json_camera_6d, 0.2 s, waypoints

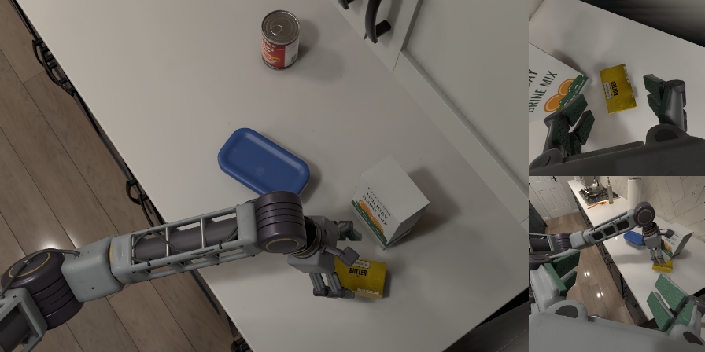R -22 347 906, -19 -59 78, 95 10 31, 112. L 136 154 1238, 49 37 79, -16 93 -33, 90. Camera 1311, 0 -34 -94
{"right": {"position": [-0.022, 0.347, 0.906], "rotation": [0.259, -0.802, -0.538, 0.946, 0.099, 0.309], "gripper": 0.112}, "left": {"position": [0.136, 0.154, 1.238], "rotation": [0.855, -0.035, -0.517, -0.163, 0.929, -0.333], "gripper": 0.090}}

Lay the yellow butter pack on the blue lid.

{"right": {"position": [-0.022, 0.347, 0.906], "rotation": [0.259, -0.802, -0.538, 0.946, 0.099, 0.309], "gripper": 0.112}, "left": {"position": [0.164, 0.174, 1.284], "rotation": [0.857, -0.029, -0.515, -0.171, 0.926, -0.336], "gripper": 0.090}}
